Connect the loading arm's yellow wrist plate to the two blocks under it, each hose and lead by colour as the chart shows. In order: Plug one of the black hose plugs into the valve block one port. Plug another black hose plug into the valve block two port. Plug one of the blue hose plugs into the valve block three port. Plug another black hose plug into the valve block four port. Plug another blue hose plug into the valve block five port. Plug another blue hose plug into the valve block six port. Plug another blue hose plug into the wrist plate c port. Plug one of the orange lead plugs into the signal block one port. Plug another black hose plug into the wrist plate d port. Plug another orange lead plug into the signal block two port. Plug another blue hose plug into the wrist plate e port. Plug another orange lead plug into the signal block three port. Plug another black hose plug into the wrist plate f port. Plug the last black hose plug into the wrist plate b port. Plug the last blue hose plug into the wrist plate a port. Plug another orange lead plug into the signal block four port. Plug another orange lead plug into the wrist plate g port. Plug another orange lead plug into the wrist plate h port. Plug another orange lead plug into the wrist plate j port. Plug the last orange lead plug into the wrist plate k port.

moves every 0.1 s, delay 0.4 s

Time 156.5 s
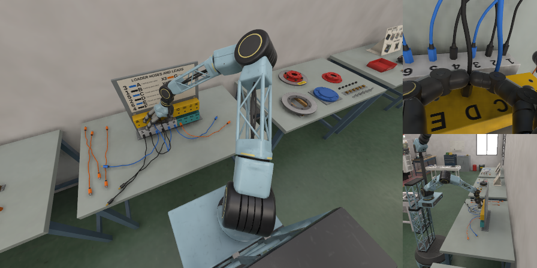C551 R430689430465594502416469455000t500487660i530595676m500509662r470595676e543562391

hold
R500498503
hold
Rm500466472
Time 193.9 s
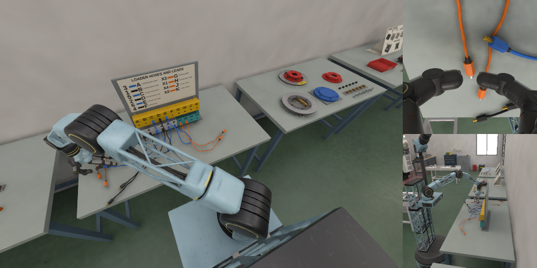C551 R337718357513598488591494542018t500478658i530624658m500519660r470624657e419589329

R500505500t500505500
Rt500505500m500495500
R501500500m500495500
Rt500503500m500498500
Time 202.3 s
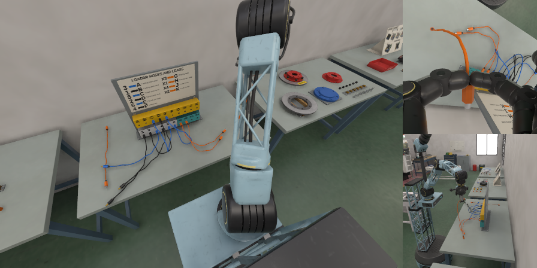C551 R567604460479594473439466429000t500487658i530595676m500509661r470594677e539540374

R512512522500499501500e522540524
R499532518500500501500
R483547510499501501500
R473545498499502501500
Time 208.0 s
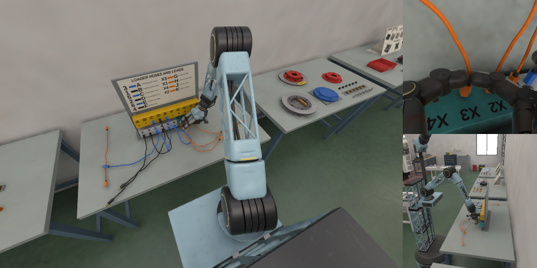C551 R482715451463593502417468454000t500486660i530594677m500509661r470594677e517554386

hold
R498498507
R500499505
R500499504
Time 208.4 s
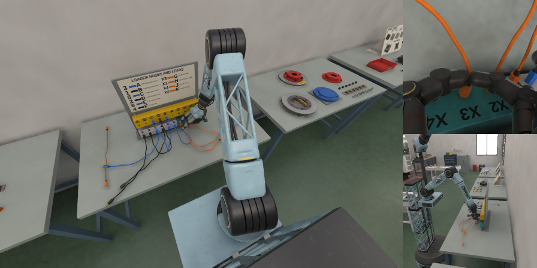C551 R481715452464593501417468455000t500487660i530594677m500509661r470594677e514555386

hold
hold
R500498503t500521485i500503498m500470477r500503498
R501498503t500510491i500515492m500484488r500515492
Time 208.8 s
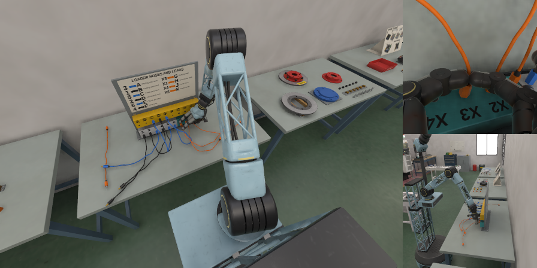C551 R481715452464593502417468454000t500487660i530594677m500509661r470594677e515555386

R501498502t500498497i500522487m500502496r500521488
R501498501t500493499i500526483m500509499r500522487
Rt500493499m500510500r500516489
R501496498t500494499i500510492m500509501r500511491
R501488494t500498499i500503497m500503500
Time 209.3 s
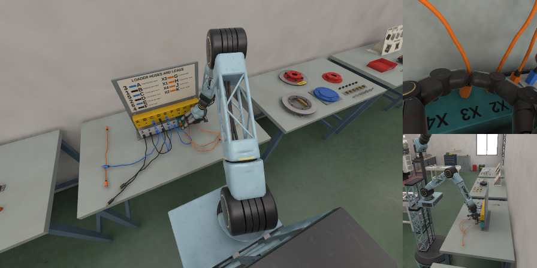C551 R482715452464593502417468454000t500486659i530607670m500509660r470607670e516555386

R500476490500499500500r500503497
R497460482500495499500m500499500r500504496
R493450474500490498500e491462465
R487445467501485498500r500505496e488459459
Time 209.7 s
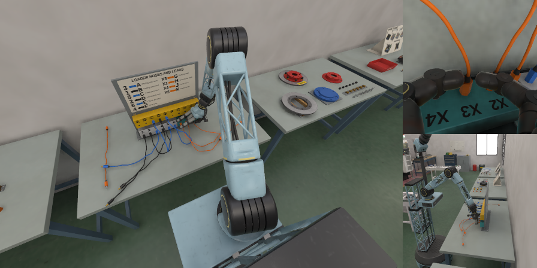C551 R482714451464593502417469454016t500479658i530624658m500518660r470622660e516554386

R480447461501481498500
R470458456501478497500r500503497
R462472452501477497500
R454485450501476497500
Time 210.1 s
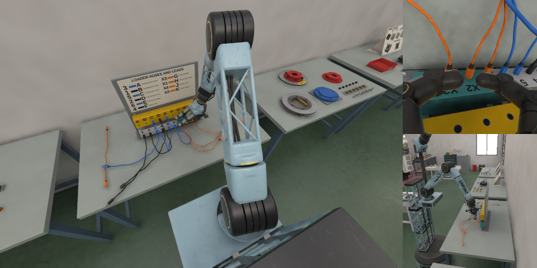C551 R479694441465594499423471444015t500480657i530624657m500518660r470622659e514538371

R451494450501474497500e476491478
R449499450501473498500e473495482
R449502449502473498500
R449501450503473498500
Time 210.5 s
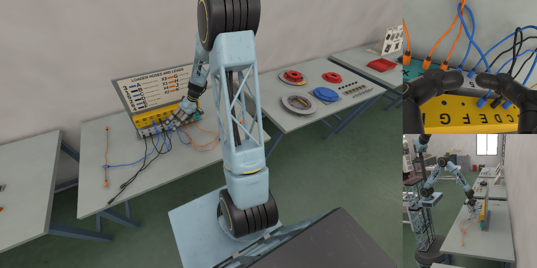C551 R467681425469595493440475424015t500480657i530625657m500518660r470625657e510528359

R449501449503472498500
R449502450503472499500
R450502450503473500500e474501485
R451502451503473500500
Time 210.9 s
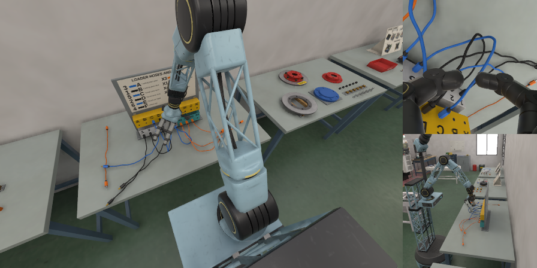C551 R447681403477596485473479406015t500480657i530625657m500518660r470625656e500525351

R450503450503474500500e478504492
R450508451503475501500e478508497
R452514452503476501500e477513503
R454522453503477501500e472519506
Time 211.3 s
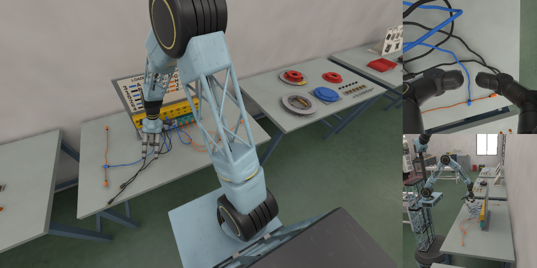C551 R426682382485597483513484402015t500480657i530625657m500518660r470625656e490525344

R455528456503478502500e469524510
R458535458502480502500e464528509
R462537462502483502500e461529504
R469535468501487502500e464526499
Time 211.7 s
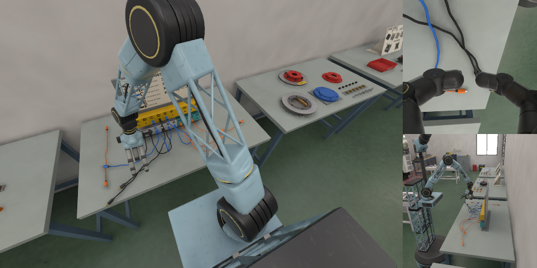C551 R405686362491598483548489413015t500480657i530625657m500518660r470625656e479528342

R477527476501491502500e474522500
R488515488e487513502
R496505496500499501500
hold
